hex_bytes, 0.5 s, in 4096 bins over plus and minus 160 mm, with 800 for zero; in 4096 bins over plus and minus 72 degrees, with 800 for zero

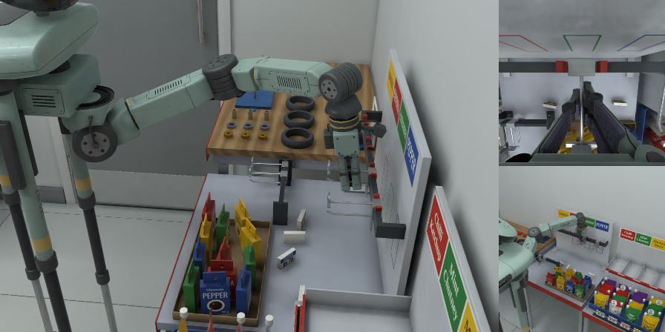R 231 678 1035, 18 98 -1, -12 1 -99, 3. Base. Camera 918, 0 52 85, 100 0 0

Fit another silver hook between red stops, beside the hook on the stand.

8008008008008008009F9800800800
